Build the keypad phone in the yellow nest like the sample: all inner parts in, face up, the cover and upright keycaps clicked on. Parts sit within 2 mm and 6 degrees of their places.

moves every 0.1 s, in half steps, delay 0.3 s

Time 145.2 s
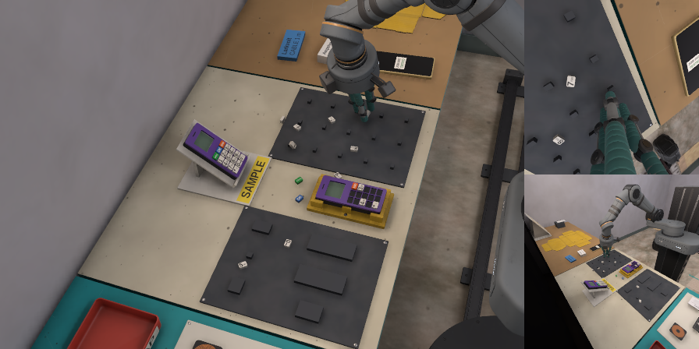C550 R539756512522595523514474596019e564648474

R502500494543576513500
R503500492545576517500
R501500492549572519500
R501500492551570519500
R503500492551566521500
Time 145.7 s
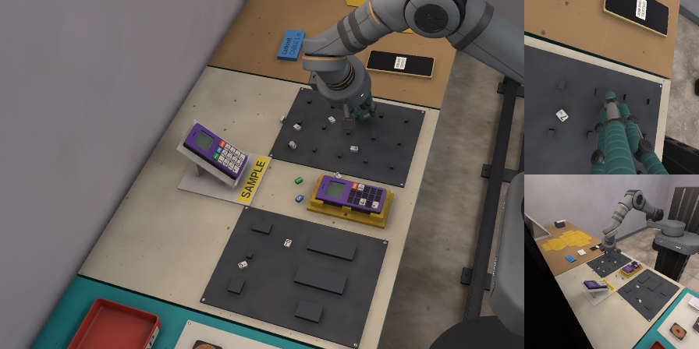C550 R539755510535586537573450546019e557654468

R502504494547556521500
R502508496537544516500
R500508498521526509500
R500506498510510505500
hold
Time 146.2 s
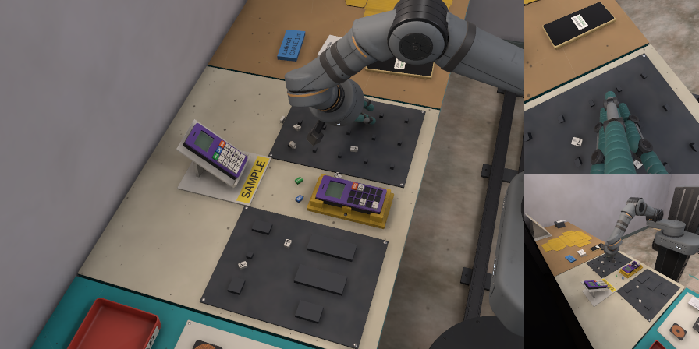C550 R539755509546574549589461476019e550663462

hold
hold
hold
R500504500
R500506500
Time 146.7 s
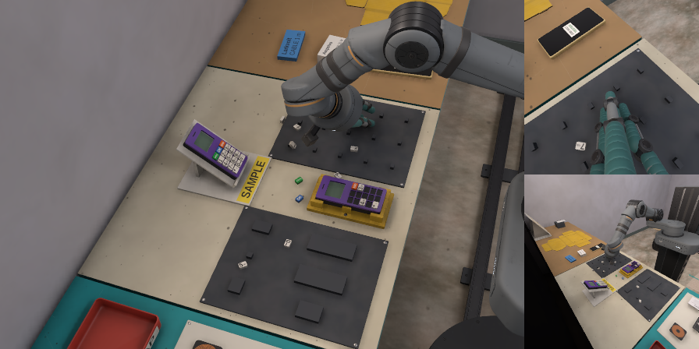C550 R539756508548572551588466466019e548665461

hold
hold
R500504502498500500510
R500504502500500500506
hold
hold
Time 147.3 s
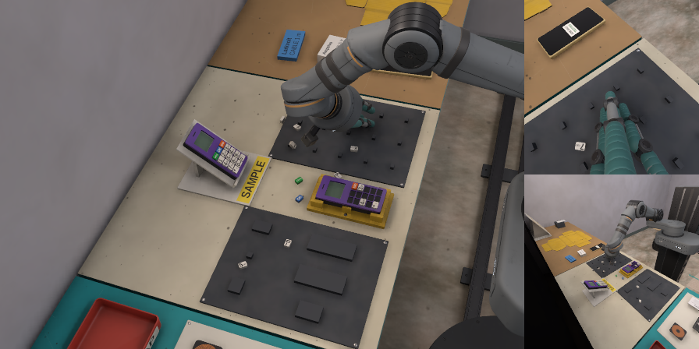C550 R539757508548572551587465466019e548666461

hold
hold
R500498500498500502500
R500492502494500506500
R502488502487500513500
R506488502479500521503
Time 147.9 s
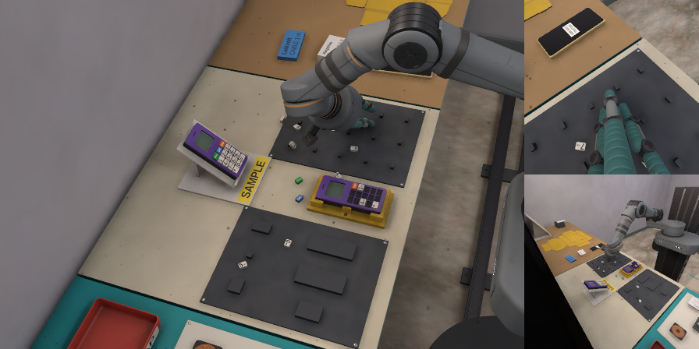C550 R539757508548572551587465466024e548666461

R506492504470500528500
R506498506464500532500e582462537
R504500506464500534500
R504500506464500536500
R504500504464500536500
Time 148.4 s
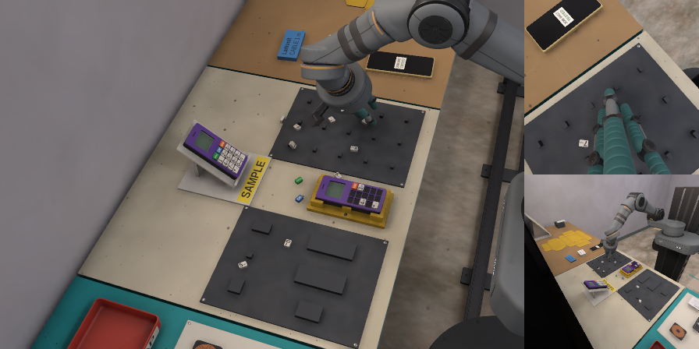C550 R540754509535587536593475472028e558658465

R504500506466500534500e557476546
R504500506472500526500
R500500504481500517500
R500498502491500509500
hold
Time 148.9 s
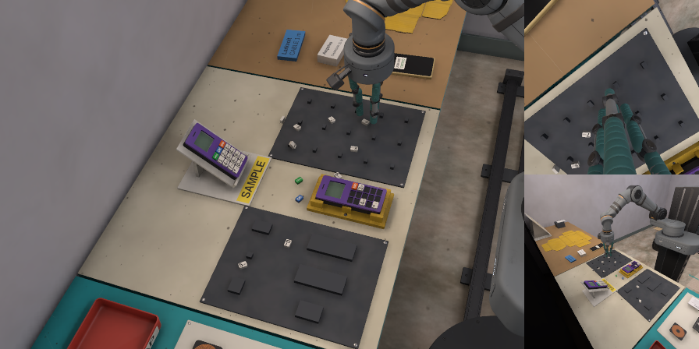C550 R541754510505600506597496476028e577650476

hold
hold
R500506498
R498512496500498498500
R496518496
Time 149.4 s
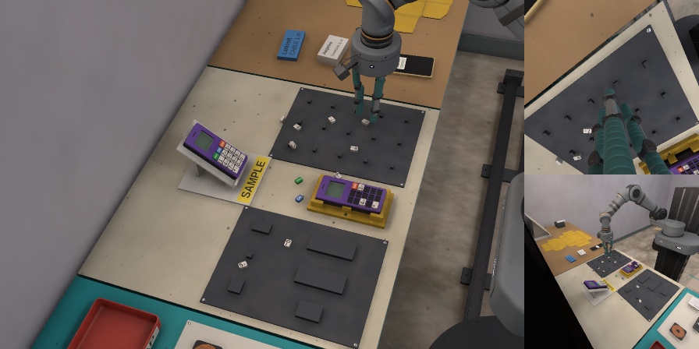C550 R541754511499600500597501477028e581650479

R496518498500496500500
R498514498
R500508498
hold
R500502500500500500488
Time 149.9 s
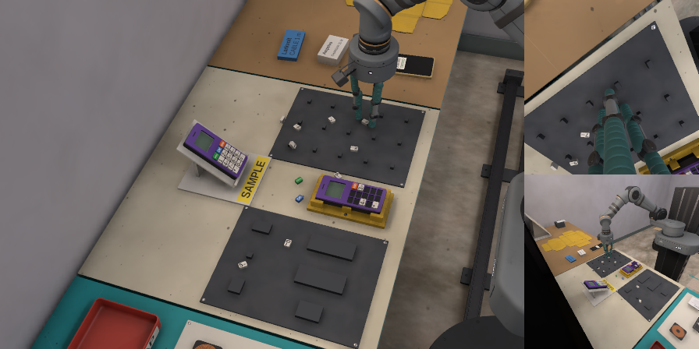C550 R541758510500600500598500479028e579651479

hold
hold
hold
hold
hold
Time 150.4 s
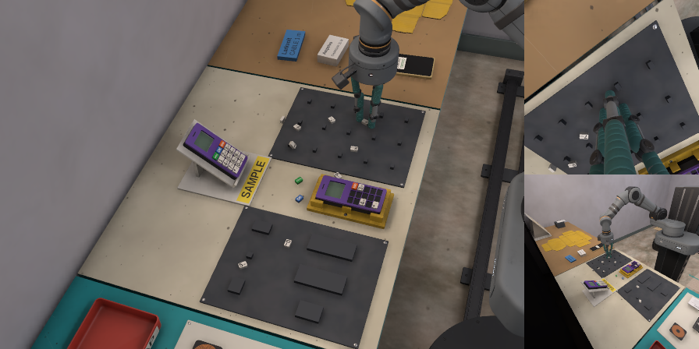C550 R541759510500600500598500479020e579652479

R500498500
R500492496500502500500
R501486488500508500500
R500482462500522500500e497466480
R502478436498538500500
R502478412498550498500e501452452
R505482396498560498500
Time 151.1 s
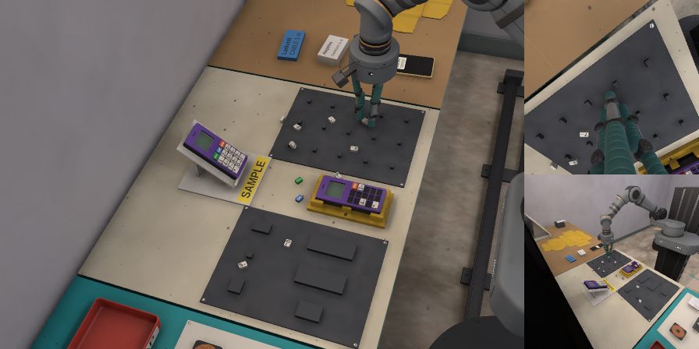C550 R541757509500600500597500476019e580651478

R503484390500564498500
R503486390498564500500
R503486390498564500500e508468442
R503486392498564500500
R503486396498562498500
